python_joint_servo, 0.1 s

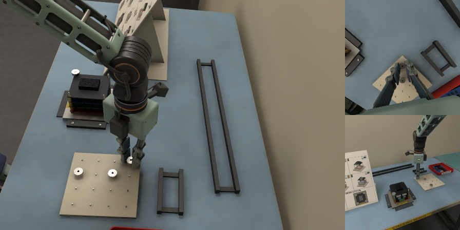R joints 1 29 -5 95 3 56 -68, 544 -43 32, 0 0 -100, 87 -49 0, 17. Torso joints 225. Base. Camera 585 -499 675, 6 68 -73, 100 1 9
arm.servo_j([0.015, 0.510, -0.092, 1.649, 0.055, 0.984, -1.185])
arm.gripper.move(0.017)
torso.move(0.225)
base.move(0.000, 0.000, 0.000)

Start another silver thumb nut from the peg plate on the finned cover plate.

arm.servo_j([0.015, 0.505, -0.092, 1.646, 0.055, 0.992, -1.185])
arm.gripper.move(0.009)
